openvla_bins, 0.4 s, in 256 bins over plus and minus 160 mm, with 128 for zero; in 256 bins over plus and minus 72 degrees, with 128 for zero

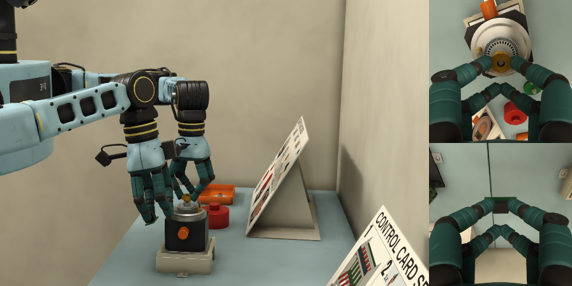R -101 123 1012, 19 97 16, 10 -18 98, 12, tips 19 -13 130, 19 15 130, -19 5 130, -19 -5 130. L -53 112 1271, -1 98 18, -91 -9 41, 17, tips 19 17 131, 19 -16 131, -19 -6 127, -19 6 127. Base. Camera 513, 1 -98 -19

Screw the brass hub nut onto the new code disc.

128 128 128 128 128 128 0 128 128 128 128 128 128 128 128 128 128 128 128 130 128 126 129 143 131 5 128 128 128 128 128 128 128 128 128 128 128 128 128 128 128
